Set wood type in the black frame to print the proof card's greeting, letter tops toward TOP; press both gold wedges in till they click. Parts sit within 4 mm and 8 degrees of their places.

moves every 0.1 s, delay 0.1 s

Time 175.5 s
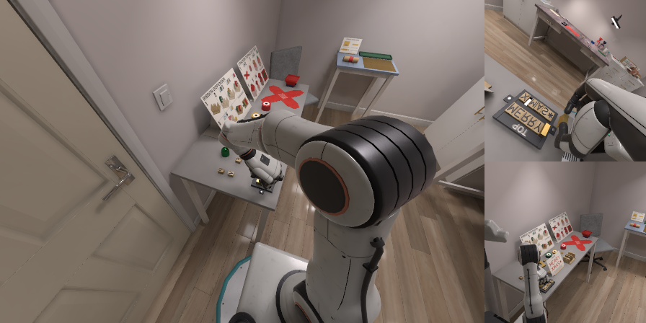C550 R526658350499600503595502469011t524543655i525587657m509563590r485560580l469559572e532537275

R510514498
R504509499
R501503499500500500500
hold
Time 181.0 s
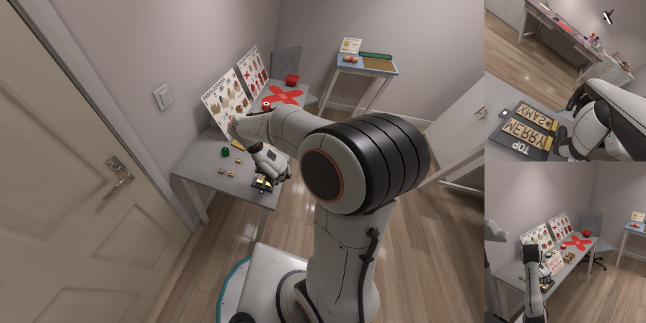C550 R532654353499600501593501462025t524534655i524598657m509562604r486558591l470556583e534537277

R500474499r500499501
R500482499
R501487499
R501494499499500500500
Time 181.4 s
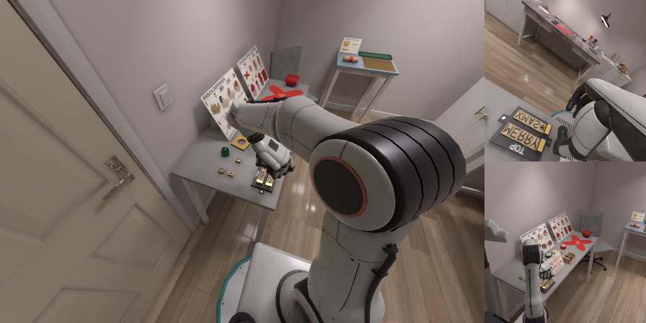C550 R532642353500600501593501462025t524534655i523598657m509562605r486557593l470555584e536535273

R501498499
hold
hold
hold
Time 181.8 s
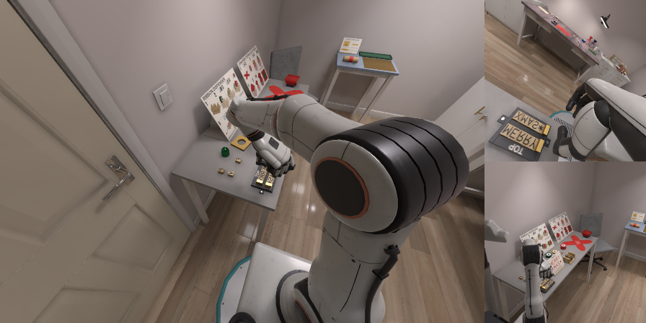C550 R532641353500600500593500462025t524534655i523598657m509562605r486557594l470555584e536535273

hold
hold
hold
hold
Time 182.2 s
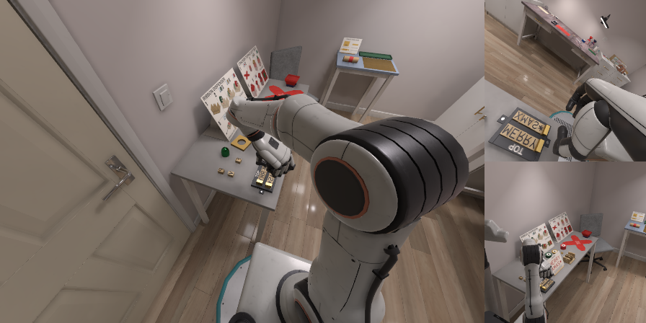C550 R532641353500600500593500462025t524534655i523598657m509562605r486557594l470555584e536535273

hold
hold
hold
hold
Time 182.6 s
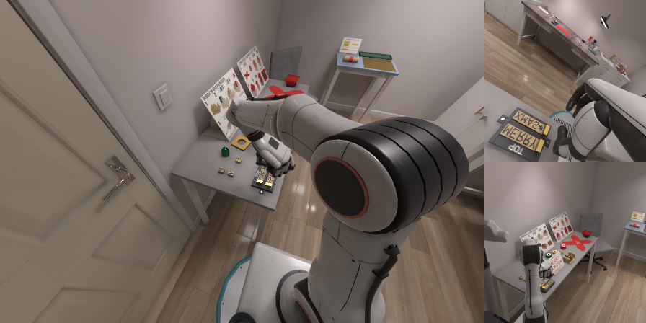C550 R532641353500600500593500462025t524534655i523598657m509562605r486557594l470555584e536535273

done
